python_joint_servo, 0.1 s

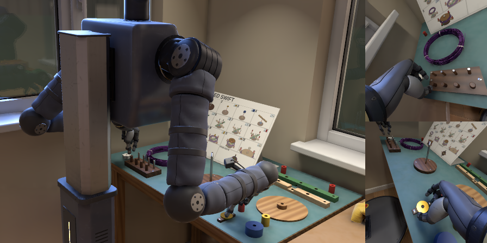R joints -25 19 5 115 60 -75 -36, 282 -180 38, -27 30 -91, 74 67 0, 34, tips 15 13 124, 15 81 125, 6 44 74, -10 40 66, -22 39 60. L joints -44 12 16 135 2 -59 30, 268 356 73, 0 0 -100, -88 -47 0, 10, tips 15 -29 124, 15 -64 126, 6 -44 75, -10 -40 67, -21 -39 60. Torso joints 777. Base. Camera -588 -953 658, 63 73 -28, 76 -64 4
right.servo_j([-0.432, 0.332, 0.081, 2.010, 1.046, -1.304, -0.625])
right.gripper.move(0.034)
right.move_thumb(0.015, 0.013, 0.124)
right.move_index(0.015, 0.081, 0.125)
right.move_middle(0.006, 0.044, 0.074)
right.move_ring(-0.010, 0.040, 0.066)
right.move_little(-0.022, 0.039, 0.060)
left.servo_j([-0.773, 0.206, 0.279, 2.349, 0.033, -1.038, 0.522])
left.gripper.move(0.010)
left.move_thumb(0.015, -0.029, 0.124)
left.move_index(0.015, -0.064, 0.126)
left.move_middle(0.006, -0.044, 0.075)
left.move_ring(-0.010, -0.040, 0.067)
left.move_little(-0.021, -0.039, 0.060)
torso.move(0.777)
base.move(0.000, 0.000, 0.000)

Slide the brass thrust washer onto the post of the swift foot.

right.servo_j([-0.434, 0.330, 0.080, 1.994, 1.048, -1.295, -0.639])
right.move_index(0.016, 0.081, 0.125)
right.move_middle(0.007, 0.044, 0.075)
right.move_ring(-0.010, 0.040, 0.065)
left.move_thumb(0.014, -0.029, 0.124)
left.move_ring(-0.011, -0.040, 0.066)
left.move_little(-0.021, -0.040, 0.060)
